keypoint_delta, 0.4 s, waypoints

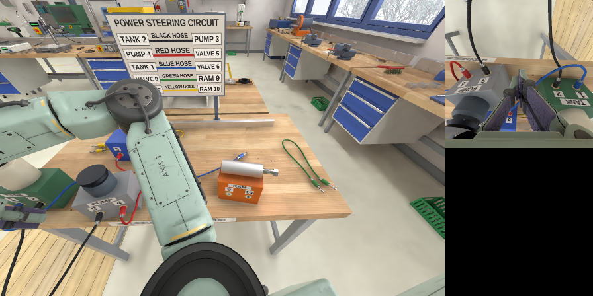R -462 380 143, 3 96 29, -100 5 -5, 0. Base. Head -16 44. Camera 500, 0 69 72, 100 0 0

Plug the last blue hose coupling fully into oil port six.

R569513479492495516492493515 B500500500
